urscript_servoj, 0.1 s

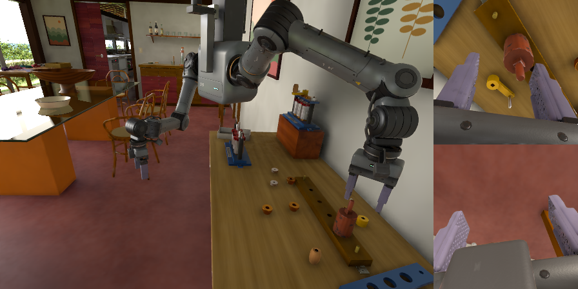R joints 21 -10 -40 84 21 -108 20, 462 44 784, 0 0 -100, 0 -100 0, 94. L joints 129 46 91 87 58 30 -37, 88 769 965, -5 -1 -100, 25 -97 0, 59. Torso joints 376. Base. Camera 660 949 1303, -51 -76 -40, -84 54 4
servoj([0.3665, -0.1706, -0.6921, 1.4691, 0.3606, -1.8767, 0.3577]) # right
rq_move(0) # right
servoj([2.2570, 0.8036, 1.5855, 1.5186, 1.0117, 0.5181, -0.6437]) # left
rq_move(96) # left
set_torso([0.376])
set_base([0.000, 0.000, 0.0000])

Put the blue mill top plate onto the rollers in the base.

servoj([0.3654, -0.1659, -0.6896, 1.4740, 0.3597, -1.8788, 0.3550]) # right
servoj([2.2529, 0.7994, 1.5889, 1.5286, 1.0104, 0.5131, -0.6471]) # left
set_base([0.001, 0.013, -0.0002])
